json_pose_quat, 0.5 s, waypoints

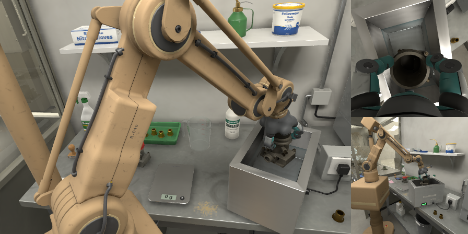R 656 1 1183, 38 6 -92, -35 -91 -20, 68, tips 0 -44 119, 40 23 119, -38 22 119. Camera 20 -357 1682, 46 72 -52, 81 -58 -8
{"arm": {"position": [0.656, 0.001, 1.183], "rotation": [0.067, -0.961, 0.197, -0.184], "gripper": 0.068, "thumb": [0.000, -0.044, 0.119], "index": [0.040, 0.023, 0.119], "middle": [-0.038, 0.022, 0.119]}}

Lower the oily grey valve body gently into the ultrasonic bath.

{"arm": {"position": [0.655, 0.000, 1.107], "rotation": [0.068, -0.961, 0.197, -0.179], "gripper": 0.054, "thumb": [0.000, -0.018, 0.107], "index": [0.010, 0.002, 0.100], "middle": [-0.009, 0.005, 0.101]}}
